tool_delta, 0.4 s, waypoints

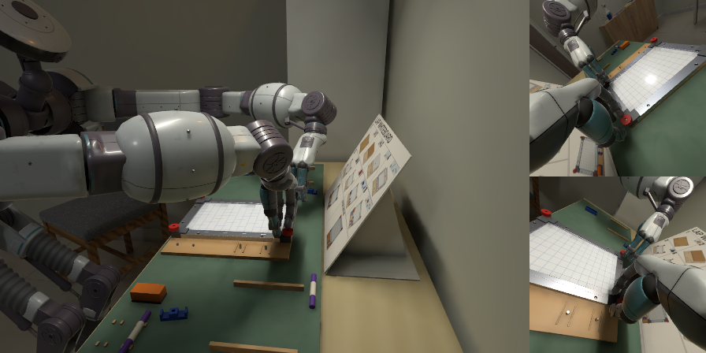R 19 396 750, 1 100 1, 37 -2 93, 22, tips 22 38 153, 33 79 154, 9 82 155. L 89 398 948, -1 100 -1, 35 2 94, 21, tips 21 -37 153, 34 -79 154, 9 -79 154. Base. Camera 1242, -1 34 94, 100 4 0

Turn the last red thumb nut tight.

R476494500500500500499t500499500i500500500m499495498 L524506500500500500501t500501500i500501500m499501500 B500500500
